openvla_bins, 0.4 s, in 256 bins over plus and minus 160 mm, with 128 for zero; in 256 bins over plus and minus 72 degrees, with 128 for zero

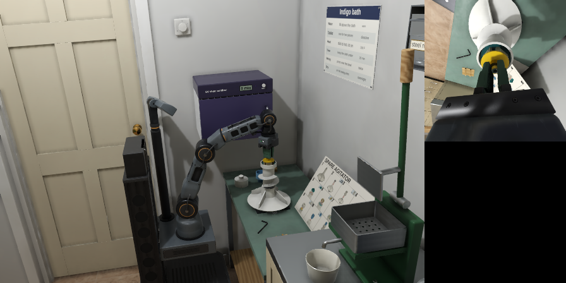R 274 65 1707, 6 93 36, 65 -31 69, 12. Base. Camera 963, -6 -93 -36

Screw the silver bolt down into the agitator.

127 128 128 133 204 157 0 128 128 128
